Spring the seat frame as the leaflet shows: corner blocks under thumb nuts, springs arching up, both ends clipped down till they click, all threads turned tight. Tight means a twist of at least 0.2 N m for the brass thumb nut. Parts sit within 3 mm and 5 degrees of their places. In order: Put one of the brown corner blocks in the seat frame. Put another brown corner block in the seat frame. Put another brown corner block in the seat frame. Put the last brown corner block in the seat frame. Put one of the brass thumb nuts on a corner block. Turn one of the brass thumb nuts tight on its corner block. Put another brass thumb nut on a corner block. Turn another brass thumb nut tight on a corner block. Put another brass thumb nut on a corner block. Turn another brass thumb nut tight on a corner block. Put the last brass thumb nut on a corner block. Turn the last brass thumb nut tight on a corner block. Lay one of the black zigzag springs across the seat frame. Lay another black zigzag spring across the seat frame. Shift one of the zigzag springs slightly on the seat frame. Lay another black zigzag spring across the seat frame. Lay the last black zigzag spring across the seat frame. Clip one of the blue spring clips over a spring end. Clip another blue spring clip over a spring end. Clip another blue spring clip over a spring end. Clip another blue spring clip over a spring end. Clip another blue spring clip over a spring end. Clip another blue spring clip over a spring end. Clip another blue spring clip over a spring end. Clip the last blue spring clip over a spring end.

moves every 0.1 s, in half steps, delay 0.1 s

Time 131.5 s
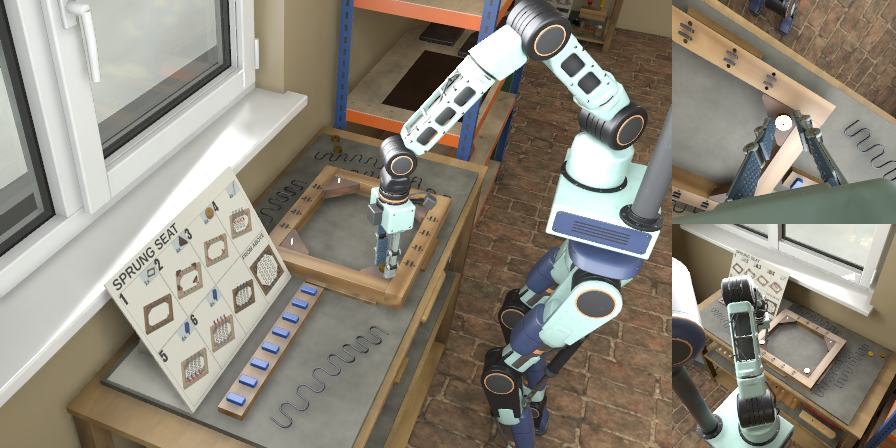C537 R546753538500600500549500413035e603617548

R500500502500392500500
R500500500500392500500
R500500500500392500500
R502500500500392500500
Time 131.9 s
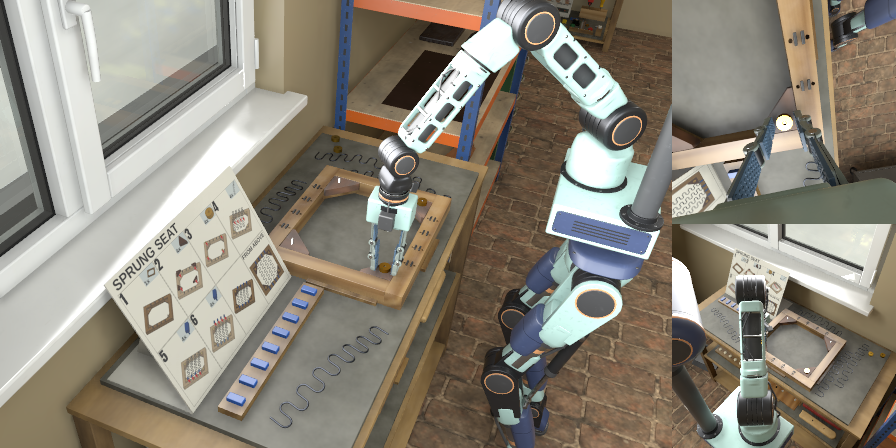C537 R546753538500600500599500488035e600616559

R502500500500392498500
R500500500500392498500e489506534
R498502501498392500500
R500502502498392500500
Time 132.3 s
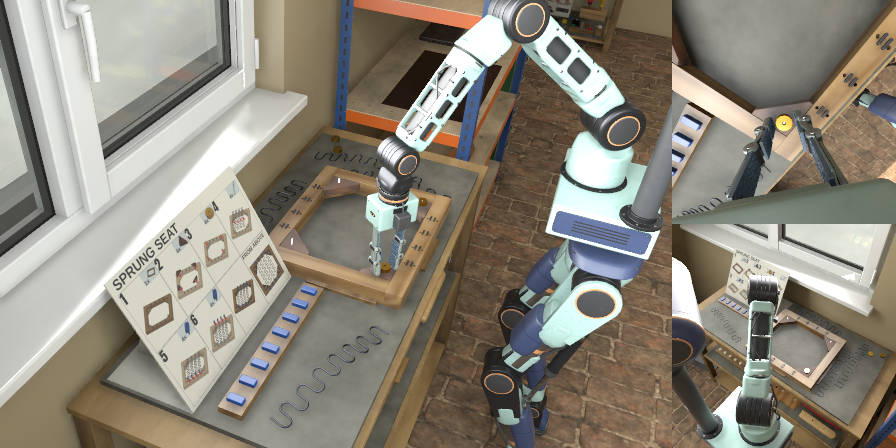C537 R546753538500600500583499557035e598617565

R501500502500404500485
R500500498500482500500
R500500498500566500500e507492471
R500500500500604500500
